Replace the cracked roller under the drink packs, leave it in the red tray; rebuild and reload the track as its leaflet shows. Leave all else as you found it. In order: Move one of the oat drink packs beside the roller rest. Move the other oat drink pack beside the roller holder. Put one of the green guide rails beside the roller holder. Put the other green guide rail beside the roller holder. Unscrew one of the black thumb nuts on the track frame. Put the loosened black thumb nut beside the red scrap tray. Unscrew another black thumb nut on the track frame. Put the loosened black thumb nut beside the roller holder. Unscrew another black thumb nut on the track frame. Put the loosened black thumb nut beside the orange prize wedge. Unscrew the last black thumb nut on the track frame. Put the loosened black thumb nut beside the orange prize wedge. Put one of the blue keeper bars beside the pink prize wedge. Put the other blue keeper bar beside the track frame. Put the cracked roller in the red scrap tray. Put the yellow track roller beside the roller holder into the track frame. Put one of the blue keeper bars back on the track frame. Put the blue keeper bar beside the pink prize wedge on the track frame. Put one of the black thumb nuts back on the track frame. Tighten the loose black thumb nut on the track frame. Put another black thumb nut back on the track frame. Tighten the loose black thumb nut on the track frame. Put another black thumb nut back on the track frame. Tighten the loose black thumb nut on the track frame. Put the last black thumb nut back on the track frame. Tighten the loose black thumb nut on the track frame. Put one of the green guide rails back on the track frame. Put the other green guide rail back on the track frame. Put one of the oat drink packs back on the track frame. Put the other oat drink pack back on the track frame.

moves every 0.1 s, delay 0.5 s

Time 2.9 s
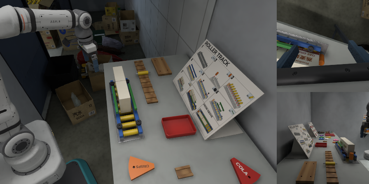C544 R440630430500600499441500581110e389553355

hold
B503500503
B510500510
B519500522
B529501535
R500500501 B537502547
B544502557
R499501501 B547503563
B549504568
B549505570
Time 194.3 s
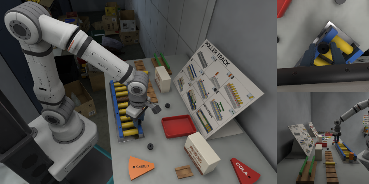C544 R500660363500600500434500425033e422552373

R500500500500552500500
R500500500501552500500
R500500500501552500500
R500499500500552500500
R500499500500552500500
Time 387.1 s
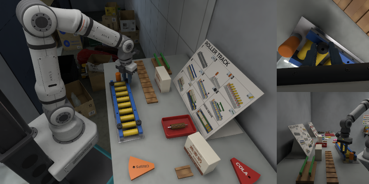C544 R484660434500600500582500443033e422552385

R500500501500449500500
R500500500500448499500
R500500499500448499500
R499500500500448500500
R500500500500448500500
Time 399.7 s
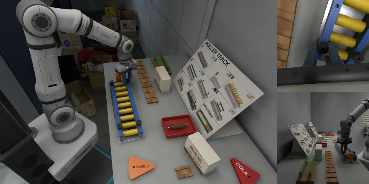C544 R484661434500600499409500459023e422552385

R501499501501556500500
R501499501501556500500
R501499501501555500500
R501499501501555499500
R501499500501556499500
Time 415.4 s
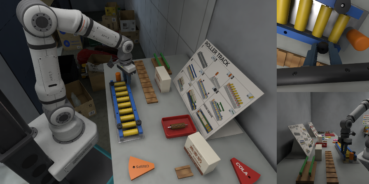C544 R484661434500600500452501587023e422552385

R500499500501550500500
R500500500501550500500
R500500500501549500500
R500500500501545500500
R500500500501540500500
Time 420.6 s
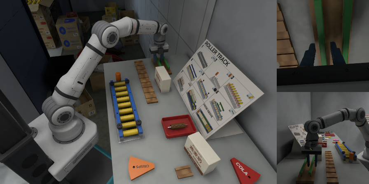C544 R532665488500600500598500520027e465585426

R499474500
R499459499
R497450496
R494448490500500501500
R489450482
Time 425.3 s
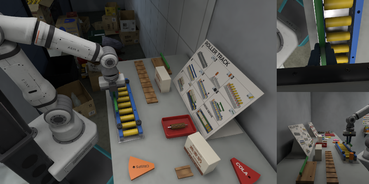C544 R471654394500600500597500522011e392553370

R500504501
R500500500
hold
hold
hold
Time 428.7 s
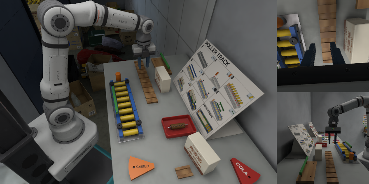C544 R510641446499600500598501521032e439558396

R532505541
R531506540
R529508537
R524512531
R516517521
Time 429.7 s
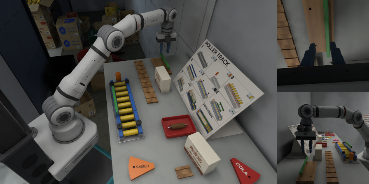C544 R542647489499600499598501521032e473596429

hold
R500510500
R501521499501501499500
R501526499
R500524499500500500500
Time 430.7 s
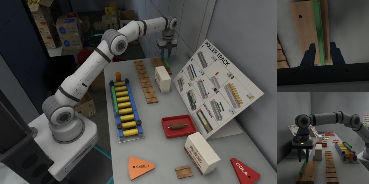C544 R544660490500600500598500520032e473597430

hold
hold
R500499500500500500468
hold
hold
hold
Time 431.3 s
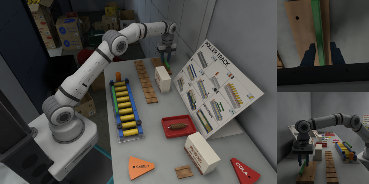C544 R544664491500600500598500520032e474597430

hold
hold
R500491499
R500475499
R499459497
R496451493
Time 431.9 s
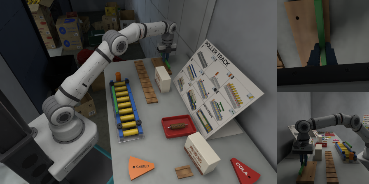C544 R544664491500600500598500520011e474597430

R491452485
R484458474500500501500
R478468463
R475478457
R473487454499499501500
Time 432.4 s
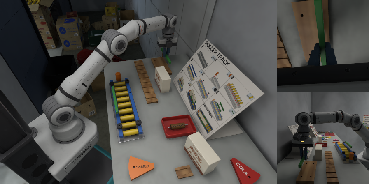C544 R543649489500600500598500520011e472595429

R472493453
R472497453
R472499453
R473502453
R473503453
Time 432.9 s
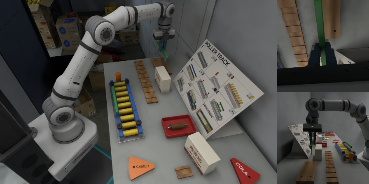C544 R532634469499600500598501521011e459572413

R472504452499499501500
R472505453
R473507453
R473507453500500501500
R473508453
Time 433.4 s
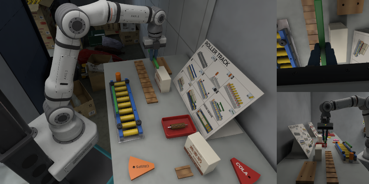C544 R517634444499600500598501521011e440558395

R473510454499500501500
R474513457
R477515461
R483517470
R491519482
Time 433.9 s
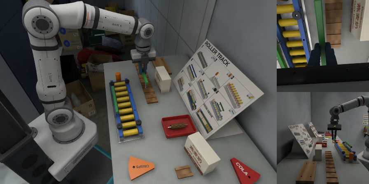C544 R502638417498600501598502522011e422552381

R496516492
hold
R500501500
hold
hold
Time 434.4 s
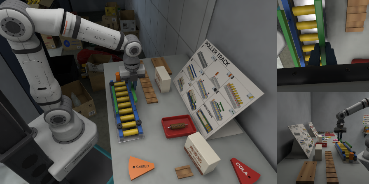C544 R492647399497600500598503522011e412551376

hold
hold
R500501500500499499500
R501502500
R501502500501500498500
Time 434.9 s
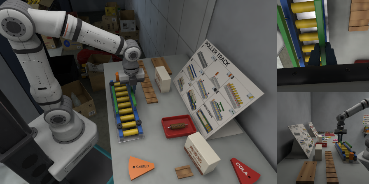C544 R491649399497600499598503522011e412551376

R501502500501500498500
R500503500
R500505500
R500505500
R500505500
R500505500
R500505500
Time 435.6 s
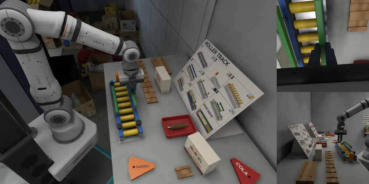C544 R492650399500600500597500523011e411551376

R500505500
R500505500
R500505500
R500505500
R500505500
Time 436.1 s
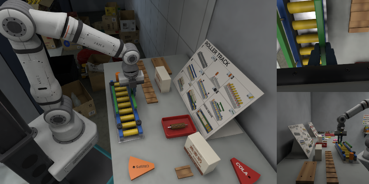C544 R492653399499600500597500523011e413551376

R500505500
R500500500
hold
hold
hold
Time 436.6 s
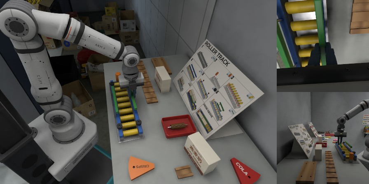C544 R492656399499600500597500523011e414551376

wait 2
R500500500500500500540
R500500500500500500540
R500500500500500500540
R500500500500500500540
R500500500500500500540
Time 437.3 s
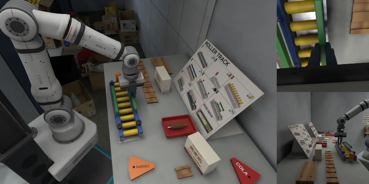C544 R492656399500600500597500523011e414551376

R500500500500500500536
hold
hold
hold
hold
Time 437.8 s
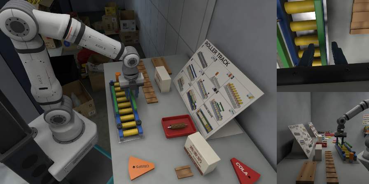C544 R492656399500600500597500523047e414551376

R500497500
R501485501
R503472504
R514469514
R526473525
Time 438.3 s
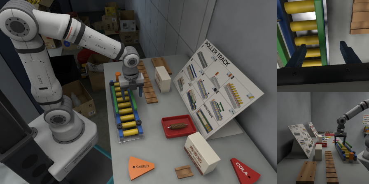C544 R492656399500600500597500523074e414551376

R534480533
R537485536
R539489538
R540491538500500499500
R539493538
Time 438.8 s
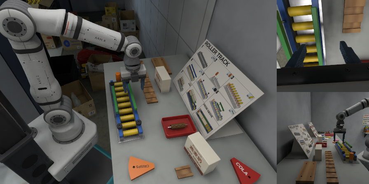C544 R498644405500600500597500523074e416551377

R539495538
R538500537
R534505534
R524513523
R514519513
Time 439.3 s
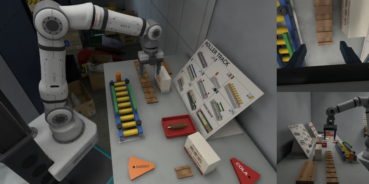C544 R518637425500600499597500523074e437555388

R506514505
hold
hold
hold
R500511500
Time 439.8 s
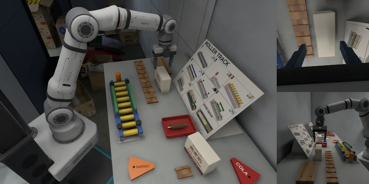C544 R534642440500600499597500523074e453564398

R500523500
R501528500
R501526500
R500522500
R500517500
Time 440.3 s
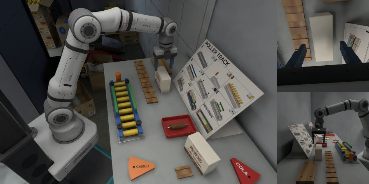C544 R534645441500600500597500523074e454564399

R500508500
R500502500
hold
R500500500500501500500
hold
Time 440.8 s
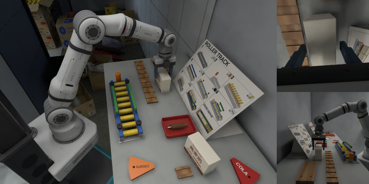C544 R534658441500600500597500523074e457567400

hold
R500499500500500500470
hold
hold
hold
hold
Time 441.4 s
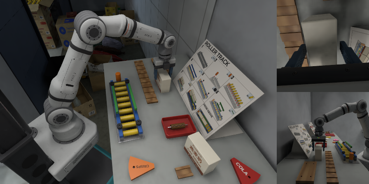C544 R534659441500600500598500522074e457567400

hold
R500498499
R500484499
R498469499
R488460497
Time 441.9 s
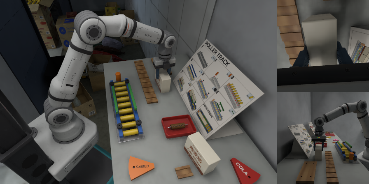C544 R534659441500600500598500522052e457567400

R477461495
R465466492
R456472489
R451477488
R449479488
R449481487
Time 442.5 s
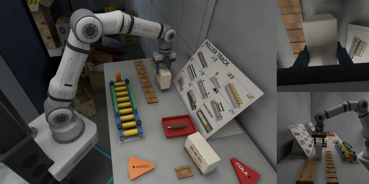C544 R531647440500600500598500522052e450562397

R448482487
R448484487
R449487488
R453494489
R459502490
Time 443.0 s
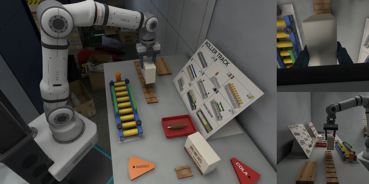C544 R507634434501600500598499522052e426553385

R473514493
R487524497
R497527500
R499522500
R499511499
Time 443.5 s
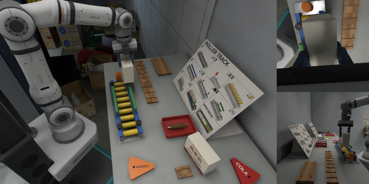C544 R480629427501600500598499522052e405551372

hold
R500498500
hold
R500499500
R500507501
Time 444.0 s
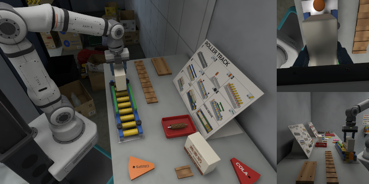C544 R475641426500600500598500522052e405551372

R500515502
R500516504
R499512505
R499505503
hold
R499500500501500500500
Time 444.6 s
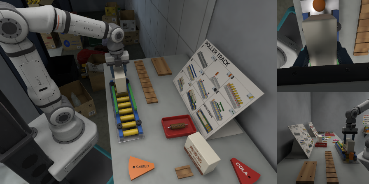C544 R475645426500600500598500522052e407551373

hold
hold
R500498500500500500500
hold
hold
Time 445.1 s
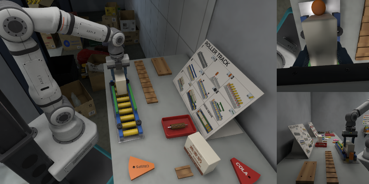C544 R474649427500600500598500522052e408551374

hold
R500500500500500500522
hold
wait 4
R500499500
R500488500
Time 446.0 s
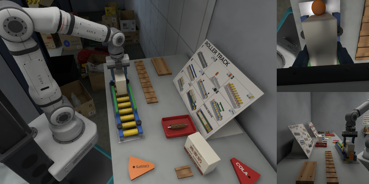C544 R474649427500600500598500522063e409551374

R499474500
R501469498
R504470495500499500500
R514477484
R524484471500498500500
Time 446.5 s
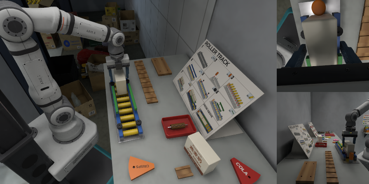C544 R474647427500600500598500522074e408551374

R531490463500498500500
R534494460500498500500
R535497459499498500500
R535499458499498500500
R535500458499498499500
